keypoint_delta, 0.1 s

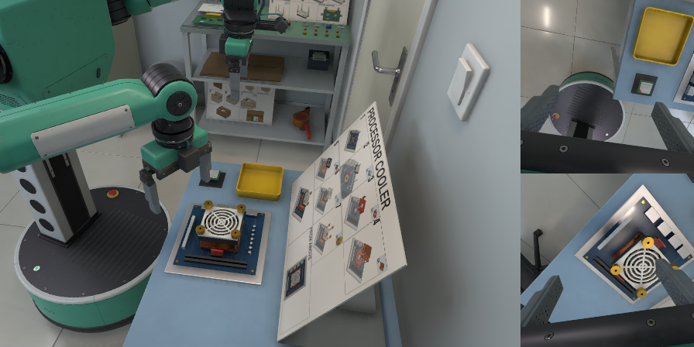R -130 510 533, 0 100 0, 67 0 74, 110. L -33 451 852, 0 100 0, -12 0 -99, 110. Camera 675, 3 66 76, 100 -4 0

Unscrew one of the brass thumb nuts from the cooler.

R526500506465501556538499444 L500500500
